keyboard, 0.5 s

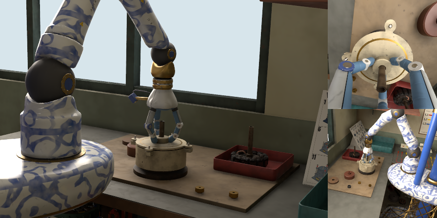R 3 356 1413, 0 100 -1, 68 0 73, 39, tips 0 -28 145, 23 14 146, -23 15 146. Base. Camera 473, 1 19 98, 100 -3 0

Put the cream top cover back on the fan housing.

> f13 x15
